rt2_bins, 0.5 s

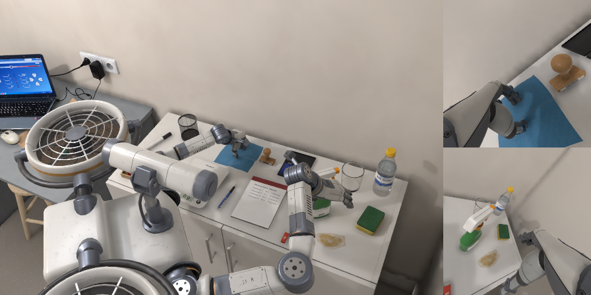R 531 8 233, 0 0 -100, 100 0 0, 96, tips 15 -12 123, 21 106 124, 4 106 125, -13 107 122, -28 104 102. L 411 533 15, 1 3 -100, -70 -71 -3, 39, tips 15 -19 124, 24 -73 125, 6 -73 125, -10 -40 66, -22 -40 59. Camera 95 -703 1303, 14 70 -70, 95 -29 -10

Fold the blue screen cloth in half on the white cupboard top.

0 128 128 128 128 128 128 0 128 128 128 128 128 128 128 128 128 128 128 128 128 128 128 130 130 127 129 127 128 211 128 115 125 127 135 127 128 135 126 128 128 125 129 128 127
